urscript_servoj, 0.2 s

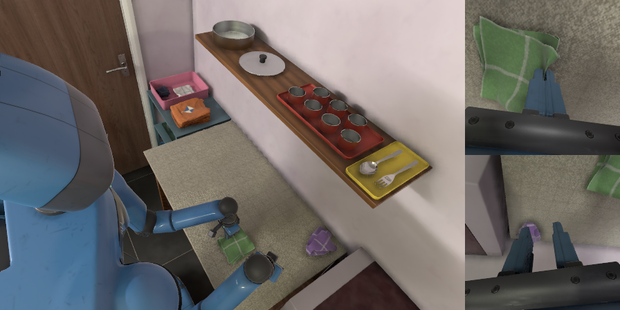R joints 1 1 136 6 -107 -18, 475 -198 200, 49 9 -87, -33 94 -9, 30. L joints -25 8 101 2 -105 27, 452 30 45, 5 -6 -100, -1 100 -6, 3. Torso joints 687. Base. Camera 122 -366 1147, 40 53 -75, 84 -54 7
servoj([0.0104, 0.0088, 2.3740, 0.0999, -1.8651, -0.3125]) # right
rq_move(174) # right
servoj([-0.4427, 0.1433, 1.7653, 0.0377, -1.8406, 0.4660]) # left
rq_move(247) # left
set_torso([0.687])
set_base([0.000, 0.000, 0.0000])

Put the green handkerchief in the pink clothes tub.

servoj([-0.4707, 0.1504, 1.8145, 0.0034, -1.8662, 0.4824]) # left
rq_move(255) # left
set_base([0.000, 0.000, 0.0003])
